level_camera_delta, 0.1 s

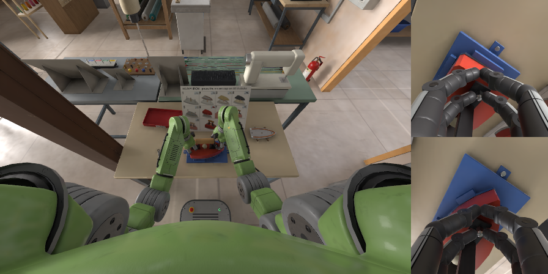R 76 727 367, -10 99 -7, 56 0 -83, 0, tips 18 -4 147, 18 8 146, -18 11 147, -18 -11 146. L -87 727 344, 9 99 6, -56 0 83, 0, tips 18 6 146, 18 -7 146, -18 -12 147, -18 11 147. Base. Head 0 60. Camera 816, 0 87 50, 100 0 0

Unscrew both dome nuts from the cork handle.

R496500506501460500501t500503499i500496498m500494498r500503499 L505501495500460500501t500498499i500503499m500505499r500494498 B500500500 E500499
